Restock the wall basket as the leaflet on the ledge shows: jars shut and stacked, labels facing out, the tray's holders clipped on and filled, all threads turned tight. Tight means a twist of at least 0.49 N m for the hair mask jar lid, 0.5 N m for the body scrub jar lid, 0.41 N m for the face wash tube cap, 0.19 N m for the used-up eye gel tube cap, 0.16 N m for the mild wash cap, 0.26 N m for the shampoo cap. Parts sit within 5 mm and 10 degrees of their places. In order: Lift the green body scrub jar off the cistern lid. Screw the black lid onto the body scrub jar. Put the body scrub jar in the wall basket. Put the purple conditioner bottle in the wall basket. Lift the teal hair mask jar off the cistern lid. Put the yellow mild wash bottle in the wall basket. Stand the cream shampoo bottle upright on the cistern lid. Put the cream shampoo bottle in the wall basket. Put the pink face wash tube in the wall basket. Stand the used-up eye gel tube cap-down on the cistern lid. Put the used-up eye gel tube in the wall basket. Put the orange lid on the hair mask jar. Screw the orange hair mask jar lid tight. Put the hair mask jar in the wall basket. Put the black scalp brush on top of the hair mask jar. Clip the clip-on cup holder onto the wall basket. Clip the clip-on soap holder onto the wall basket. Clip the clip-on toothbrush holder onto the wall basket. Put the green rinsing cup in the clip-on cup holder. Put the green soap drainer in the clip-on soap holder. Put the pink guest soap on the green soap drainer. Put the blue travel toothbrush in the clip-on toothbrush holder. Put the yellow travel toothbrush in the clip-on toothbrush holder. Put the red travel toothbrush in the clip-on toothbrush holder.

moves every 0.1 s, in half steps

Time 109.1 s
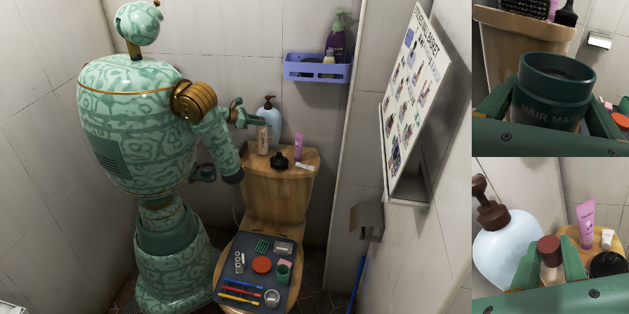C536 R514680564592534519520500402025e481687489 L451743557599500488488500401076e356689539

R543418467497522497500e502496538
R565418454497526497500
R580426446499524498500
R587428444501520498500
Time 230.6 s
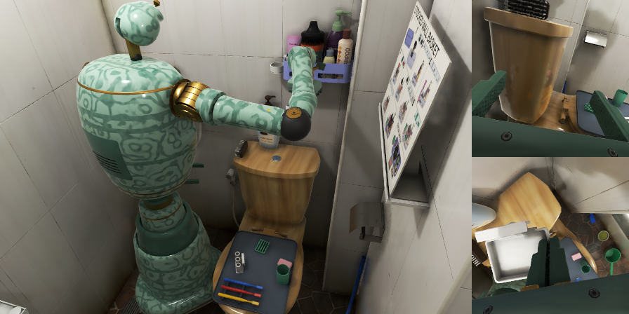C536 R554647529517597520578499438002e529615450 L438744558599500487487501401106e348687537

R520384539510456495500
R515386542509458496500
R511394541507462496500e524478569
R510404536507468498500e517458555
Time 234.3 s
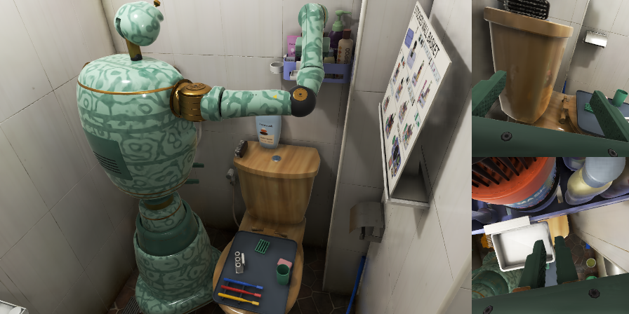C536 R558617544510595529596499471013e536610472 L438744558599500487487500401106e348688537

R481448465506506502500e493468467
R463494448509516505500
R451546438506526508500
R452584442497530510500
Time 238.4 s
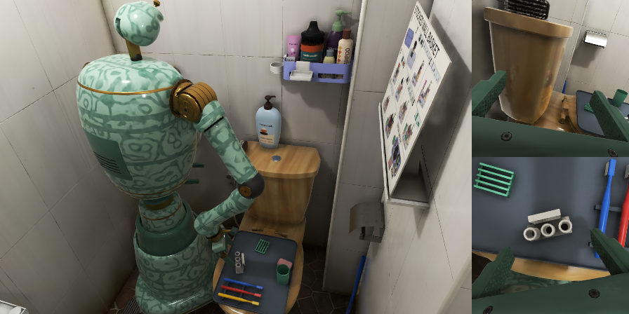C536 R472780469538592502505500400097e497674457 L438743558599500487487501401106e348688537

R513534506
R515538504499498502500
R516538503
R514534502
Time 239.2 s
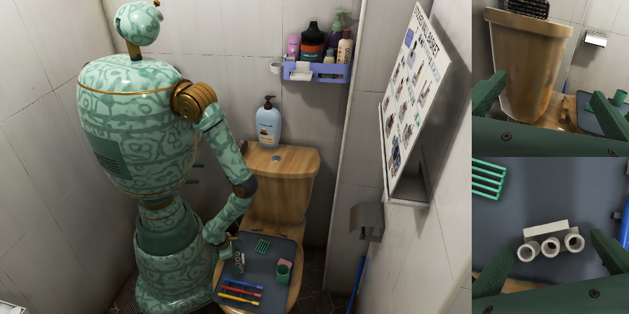C536 R477794470538593502506500400097e492679463 L438744558599500487487500401106e348688537

hold
R501500498500500500460
R500500500500500500460
R500500500500500500460
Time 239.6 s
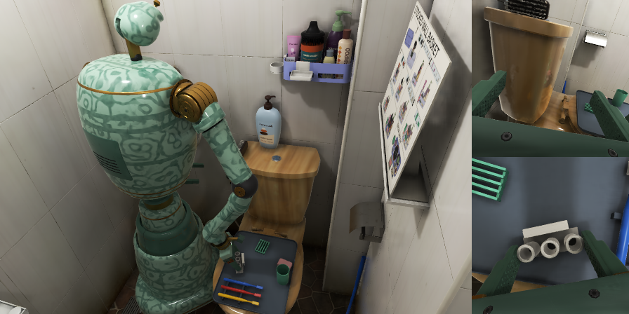C536 R477794470538593502506500400076e492679463 L438744558599500487487501401106e348688537

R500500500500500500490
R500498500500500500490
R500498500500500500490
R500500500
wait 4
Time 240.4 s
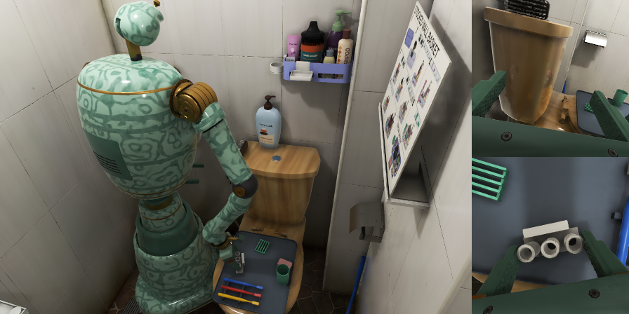C536 R477794470538593502506500400076e492679463 L438743558599500487487501401106e348688537

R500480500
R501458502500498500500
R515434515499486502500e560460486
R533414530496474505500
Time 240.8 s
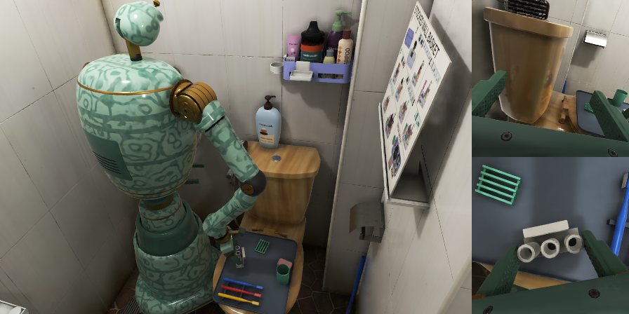C536 R479783472536593504513499401077e499675460 L438743558599500487487501401106e348688537

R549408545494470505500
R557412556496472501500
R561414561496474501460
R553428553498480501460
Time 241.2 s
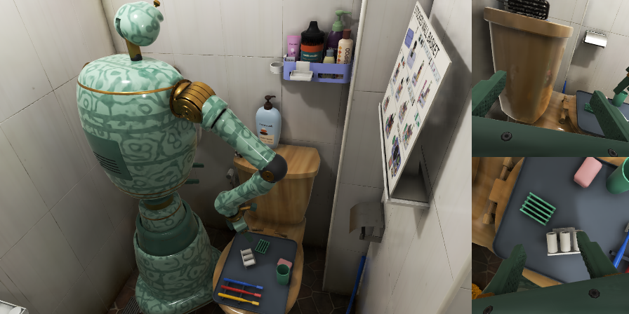C536 R491764484533594507532496405048e515660459 L438743558599500487487501401106e348688537

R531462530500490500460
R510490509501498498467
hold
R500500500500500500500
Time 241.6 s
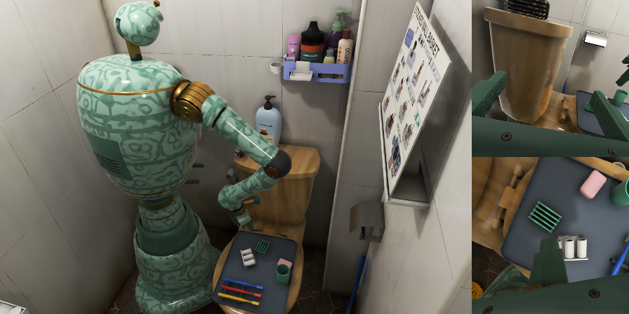C536 R494762486534594508534495406000e518656459 L438743558599500487487501401106e348688537

hold
hold
R503502497489496501540
R506506493474494503540
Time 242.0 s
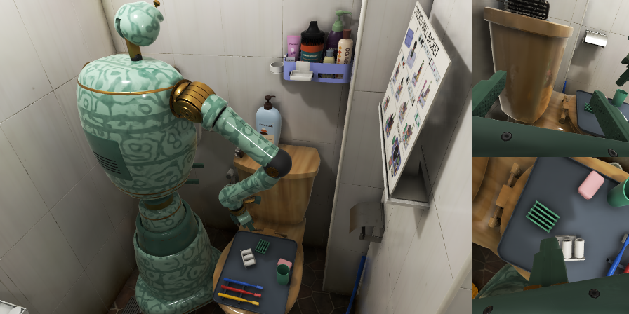C536 R494762485533594503536491407000e519656459 L438743558599500487487501401106e348688537

R512512489459492513540
R515514485447492524540
R513516483447500539540
R511516482455510549540
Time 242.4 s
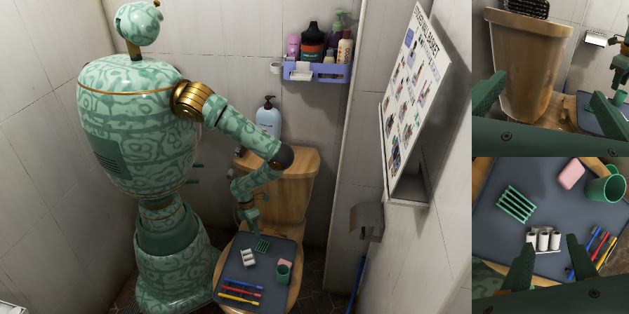C536 R497766482513594470544467416053e522656468 L438744558599500487487500401106e348688537

R507514483469522556540
R504512485483532558540
R503510488497540555517
R507510491508544552500
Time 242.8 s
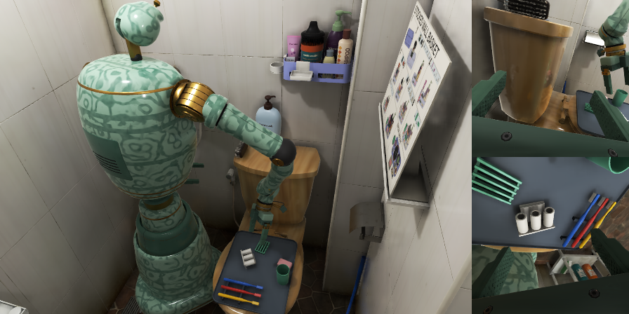C536 R498769478467587463536475410097e524654471 L438744558599500487487500401106e348688537

R508508494519542549500
R508506494525534543500
R508502494523522529500
R503500497515512519500
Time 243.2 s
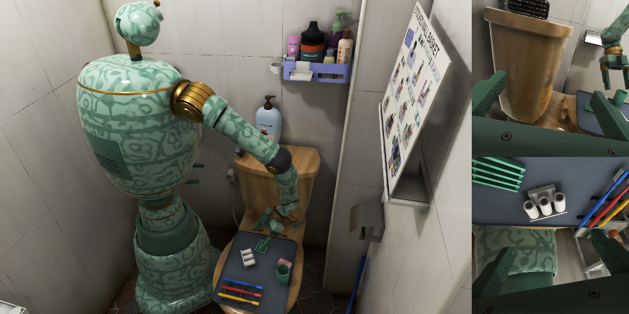C536 R499770477438577485520497402097e520658466 L438743558599500487487501401106e348688537

R501500498508506509500
R501500498503502503500
R501500498
hold
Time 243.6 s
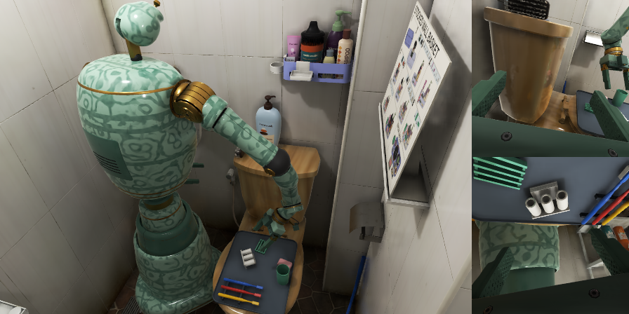C536 R499770477436576488518500402097e518659466 L438744558599500487487501401106e348688537

R500500500
hold
R500504500e496508493 L500504500
R499518498e485530479 L498518499e500516500
R497534497498500501500e477552472 L498536499e501532502
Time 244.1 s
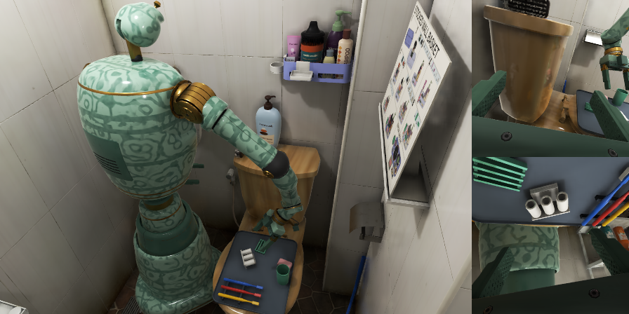C536 R499772477436576488518500402097e517662464 L437745558599500487487500401106e348689537

R499546498e474564476 L500548500e505542504
R500552500e476566483 L500552500e507544506
R501548498e479560486 L500548500e505542506
R500538500e486548483 L500536500e498538501
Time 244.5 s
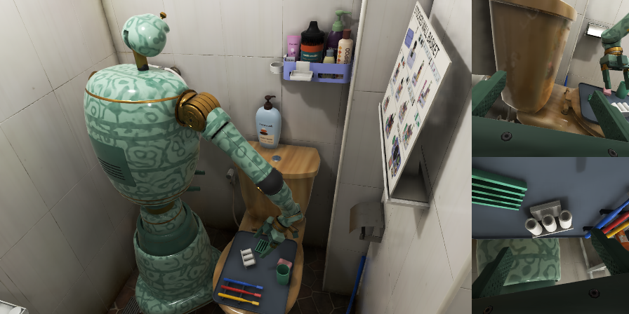C536 R499782477435575487518499402097e511676460 L437756558599500487487500401106e349698538

R501522502502498499500e489532480 L502518501e492528498
R501506502e492516485
hold
L498500499
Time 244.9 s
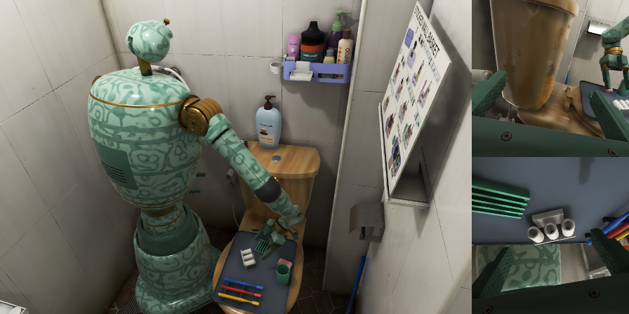C536 R499785477436576487519500402097e510680457 L438758558599500487487501401106e348702538

hold
hold
R490510499
R478520496498500499500
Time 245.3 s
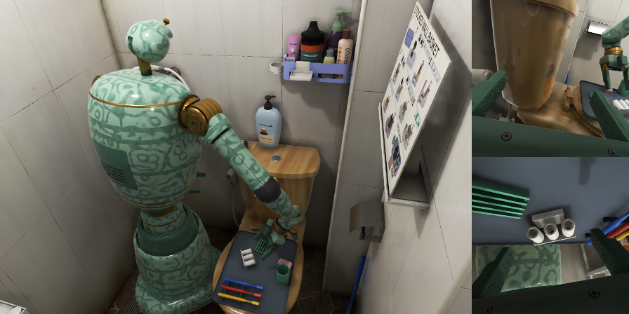C536 R499785477436576487519500402097e509681457 L438758558599500487487501401106e348702538

R471528494
R469530493
R471530494
R474528495
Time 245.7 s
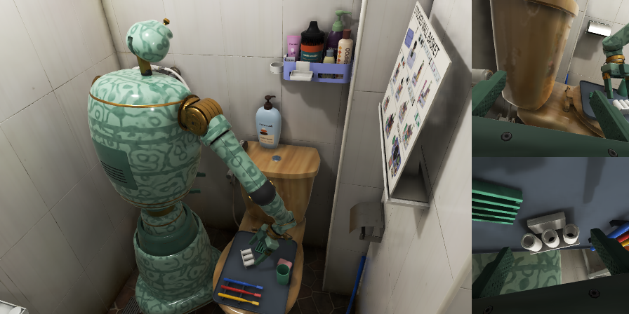C536 R492792476436576487519499402097e505685459 L438759558599500487487500401106e348702538

R478524496500500500500
R485518496
R492510498
hold
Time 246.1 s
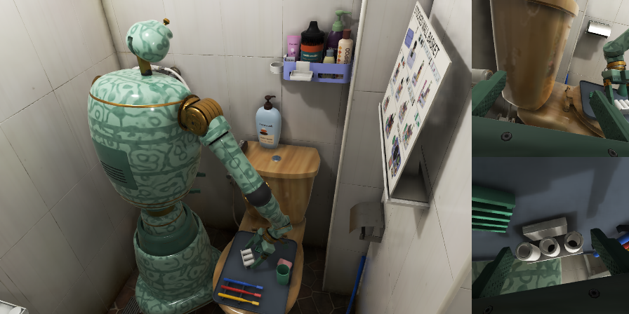C536 R489796475436575487519499402097e502688461 L438759558599500487487500401106e348702538

hold
R500500500500500500460
R500500500500500500460
R500498500500500500460
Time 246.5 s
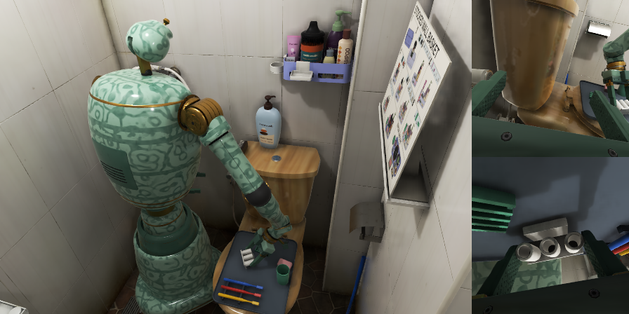C536 R489796475436575487519499402076e502688461 L438759558599500487487500401106e348702538

R500498500500500500490
R499500498500500500490
R498500499500500500490
hold
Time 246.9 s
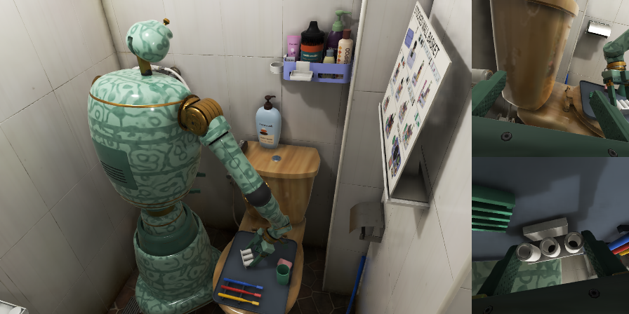C536 R488796475436576487519499402076e502688461 L438759558599500487487500401106e348702538

hold
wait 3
R502494501e496498501 L500494500
R502482501e487490496 L501480502e500484500
R500466500e479476492 L500464500e497470497
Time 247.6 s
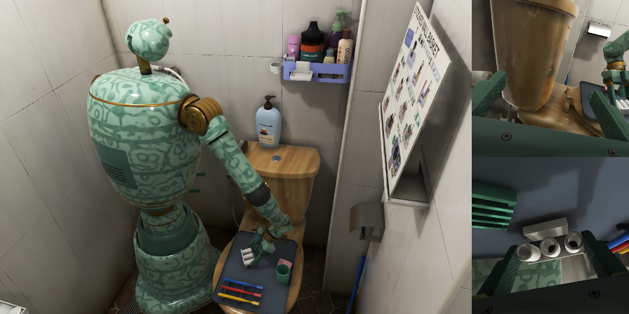C536 R489794475436575487519499402076e501687461 L438757559599500487487500401106e348700538

R499452502e479466486 L500450500e493460494
R498446499e480462482 L498446499e491458493
R498452499e482464489 L498454499500500500500e495460494
R498462499e481470501 L500464500e502462499
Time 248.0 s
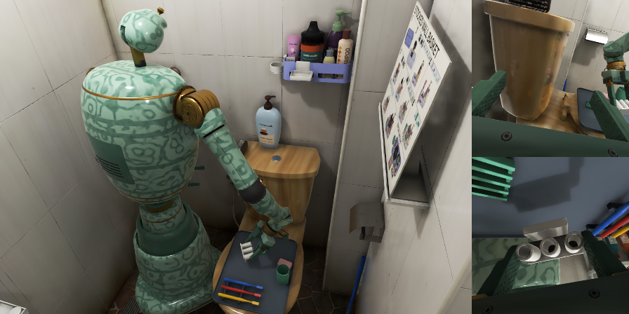C536 R489785475436576487519499402076e497679457 L438747558599500487487501401106e346692537

R497476497e478480519 L501476498e511466505
Re483494516
hold
L500502500
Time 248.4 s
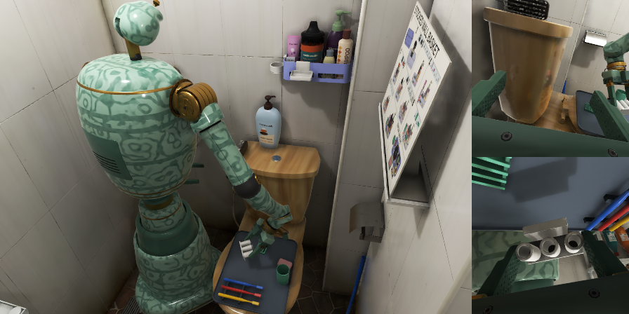C536 R488781475436575487519499402076e494677460 L438744558599500487487501401106e348687537

hold
hold
R500480500
R504458501
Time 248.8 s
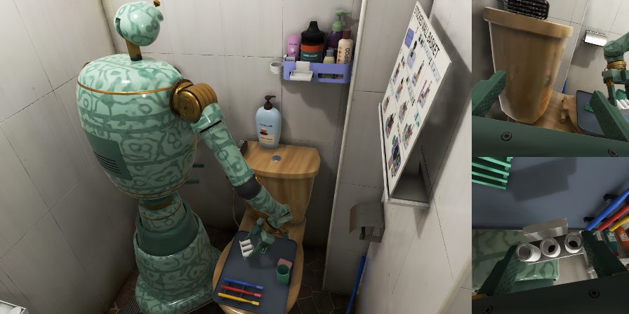C536 R489779475436576487519499402076e494676458 L438744558599500487487501401106e348688537

R513428506505498497500
R523406515510494493500
R535394525516490488500
R545394532519486485500
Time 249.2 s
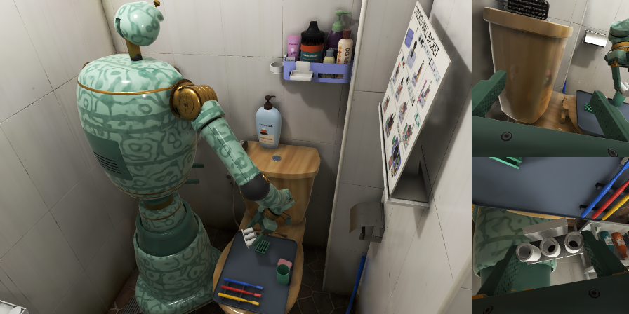C536 R494761478442581489523504403076e501663443 L438744558599500487487501401106e348688537

R553396538521484483500
R557400541521484483500
R560402544522484481500
R562400545522484481500
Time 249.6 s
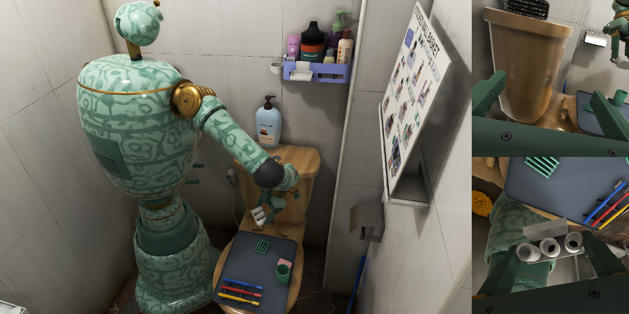C536 R506740486455589496536514408076e511644436 L438744558599500487487501401106e348688537

R563400543522484481500e541408495
R565402542522482481500e529414494
R563402543522482481500e504448485
R563400541521482479500e481486474
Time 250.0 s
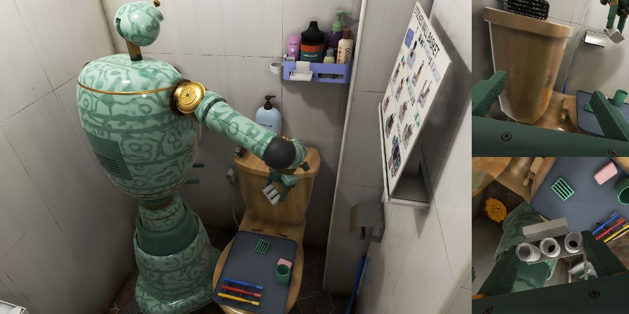C536 R519719495468595506549522416076e517628434 L438744558599500487487501401106e348688537

R565398535519484478500e468516472
R565396533517484478500e478516483
R565398533517484478500
R566396531517484478500
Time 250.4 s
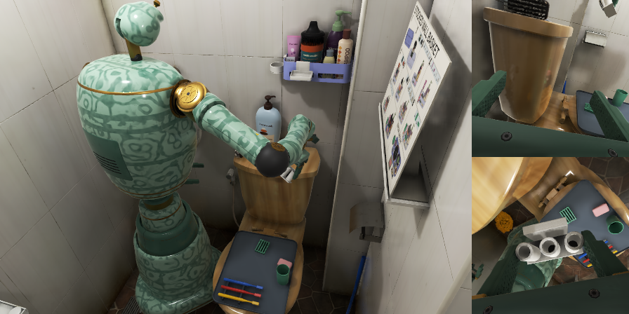C536 R533698502482597516563524426076e512630430 L438744558599500487487501401106e348688537

R564394529515486477500
R563394528515486477500
R562392530515486477500
R562390530517486478500
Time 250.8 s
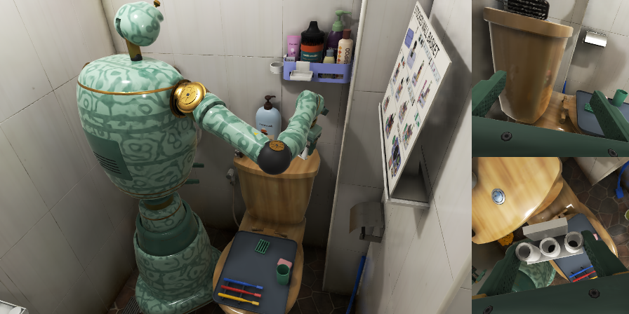C536 R546676508496597526574520436076e514628431 L438744558599500487487501401106e348688537

R560390532517486478500
R558390531515486475500
R555390534515486475500
R552390538515484477500
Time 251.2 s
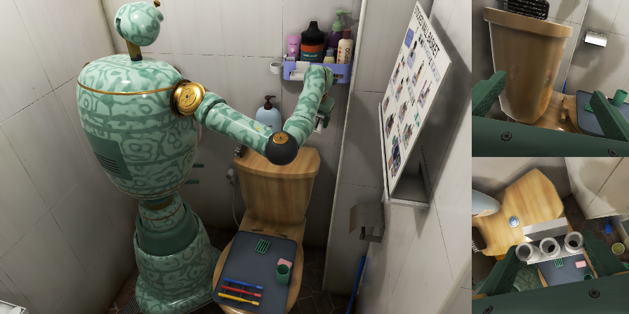C536 R559652515509593537583513446076e519624436 L438743558599500487487501401106e348688537

R546392542514484479500
R543392546514484479500
R541392551516482480500
R536394554516482482500
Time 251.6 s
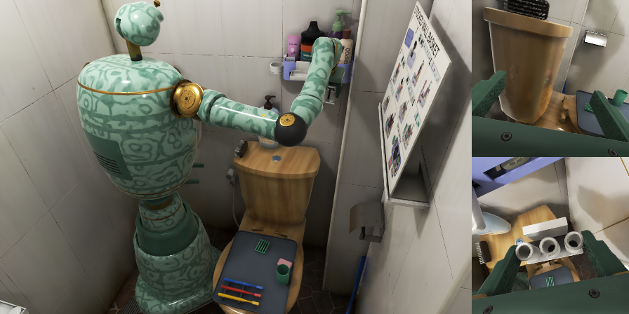C536 R569630525516586548591506459076e526613444 L438744558599500487487501401106e348688537

R532404555515484485500
R524416553512484489500
R516438540509488492500
R509462526506492493500
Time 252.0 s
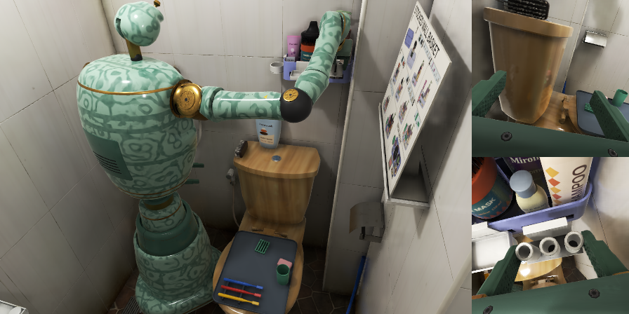C536 R574613535517581556595501469076e529601452 L438744558599500487487501401106e348688537

R505482512
hold
hold
hold
hold
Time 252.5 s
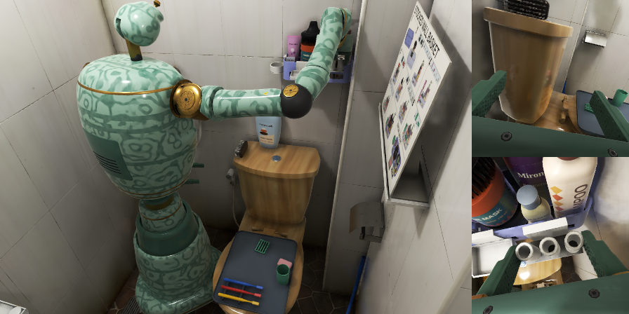C536 R575610537518579558596500471076e529599453 L438744558599500487487501401106e348688537

R500510508498502501500
R501518519495504503500
R502518523496504501500
R503512520e506496514
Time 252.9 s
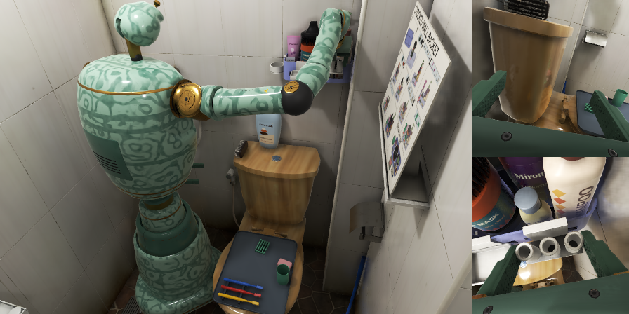C536 R576613541518581556595500469076e530598455 L438744558599500487487501401106e348688537

R502510513500500500500e507504512
R502512507e503504505
R501514502500500500500
R500514500
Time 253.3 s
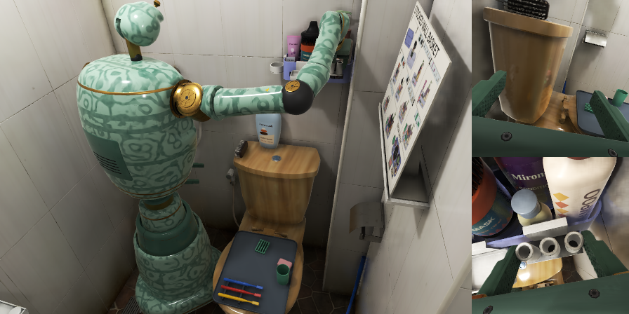C536 R576616542518581555595500469076e531598456 L438744558599500487487501401106e348688537

R498516499
R498516499
R498510499
R501506498
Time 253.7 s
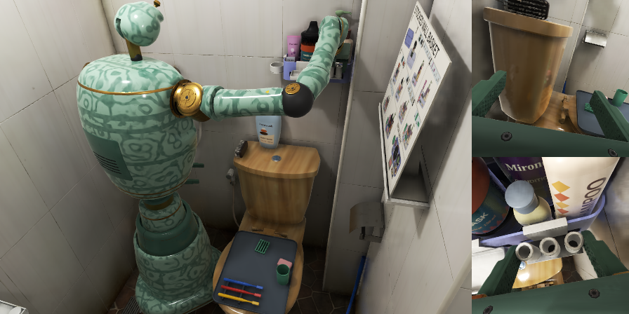C536 R576619542518581555595500469076e531600455 L438744558599500487487501401106e348688537

R501504498
hold
hold
R500500500500500500500
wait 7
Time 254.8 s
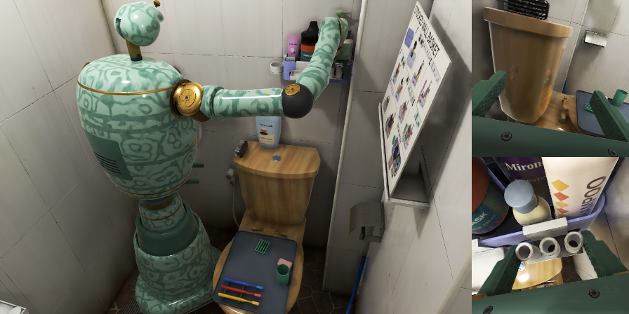C536 R576619542518581556595500469076e530600454 L438743558599500487487501401106e348688537

R500500500500500500510
R500500500500500500509
hold
hold
R497494497
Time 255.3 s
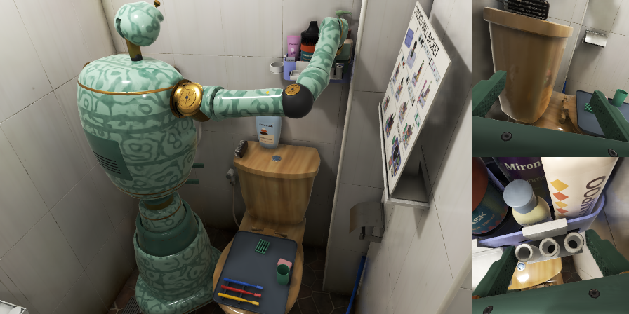C536 R576619542518581556595500469085e530600454 L438743558599500487487501401106e348688537

R494482486498500501500
R489470474
R483458460497502503500
R470460446495504509500
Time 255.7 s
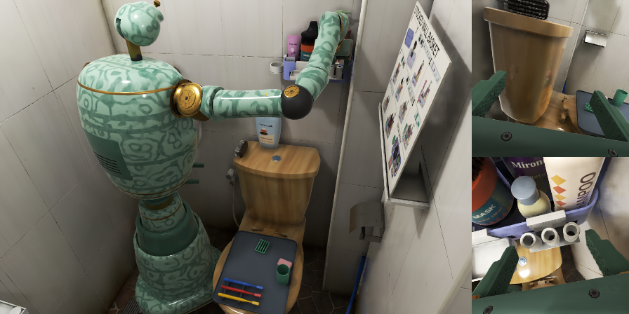C536 R575615539518582555595500469085e530600453 L438744558599500487487501401106e348688537

R448494429488510519500
R432536418482518528500
R435566417478526533500
R444574426480528532500
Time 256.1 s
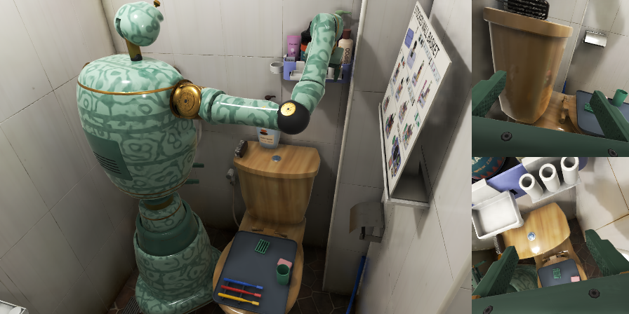C536 R563616523511588546591511459085e527609445 L438743558599500487487501401106e348688537

R469548458488518519500
R487518486
R497504497495500503487
R492534483493512509500
